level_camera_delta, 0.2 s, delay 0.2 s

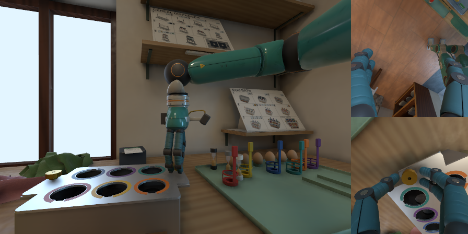R 7 122 384, 0 100 0, -26 0 -97, 37, tips 0 -28 146, 12 26 146, -12 26 146. L -429 -9 -330, 0 100 0, 70 0 72, 126, tips 0 75 145, 12 -74 147, -12 -74 147. Base. Head -46 0. Camera 233, 0 0 100, 100 0 0

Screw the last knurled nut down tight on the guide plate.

R499500500500396499501t500500500i500500500m500501500 L500500500 B500500500
